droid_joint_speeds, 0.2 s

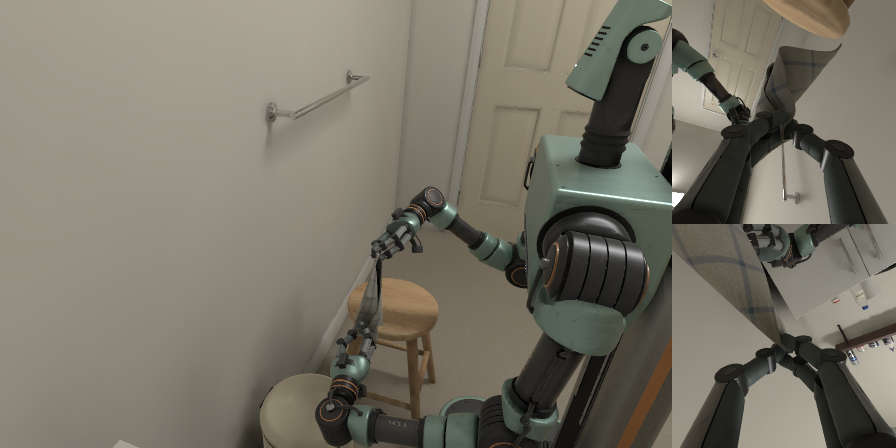R joints -4 11 129 78 -76 -111, 428 -47 787, 31 93 -20, -80 37 48, 0, tips 0 -7 146, 12 3 148, -12 -1 146. L joints 3 4 75 -78 87 9, 442 35 612, 10 -99 13, 93 5 -36, 0, tips 0 8 147, 12 -3 147, -12 -4 148. Torso joints 447. Camera 230 792 1311, 30 -83 -47, -94 -35 1

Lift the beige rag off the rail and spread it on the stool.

[-0.62, 0.34, 0.19, 0.08, 0.68, 0.26, 1.00, 0.000, 0.000, 0.000, 0.000, 0.000, 0.000, 0.000, 0.000, 0.000, 0.08, -0.14, -0.22, -0.24, -0.02, -0.06, 1.00, 0.000, 0.000, 0.000, 0.000, 0.000, 0.000, 0.000, 0.000, 0.000, 0.000]
